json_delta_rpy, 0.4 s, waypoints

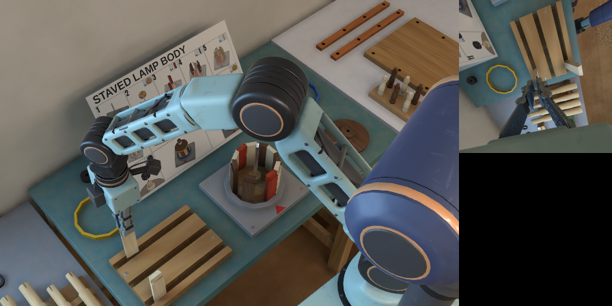R 479 282 957, 0 0 -100, -100 2 0, 9. Base. Camera -162 518 2028, 48 -39 -78, -62 -78 1

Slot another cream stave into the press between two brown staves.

{"arm": {"position": {"x": -10.5, "y": -94.9, "z": 9.3}, "rotation": {"roll": 0.2, "pitch": 0.7, "yaw": -29.5}, "grip": 0.00}}
